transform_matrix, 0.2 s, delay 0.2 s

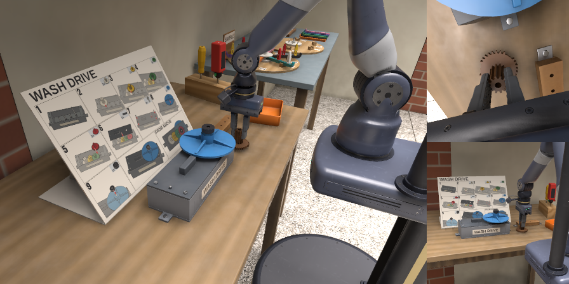R 394 80 47, 0 0 -100, 100 0 0, 22. Base. Camera 154 855 493, 33 -79 -51, -91 -41 4
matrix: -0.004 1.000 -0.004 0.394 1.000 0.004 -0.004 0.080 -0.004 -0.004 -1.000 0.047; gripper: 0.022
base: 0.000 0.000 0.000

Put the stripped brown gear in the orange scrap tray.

matrix: -0.004 1.000 -0.003 0.392 1.000 0.004 -0.003 0.038 -0.003 -0.003 -1.000 0.101; gripper: 0.000
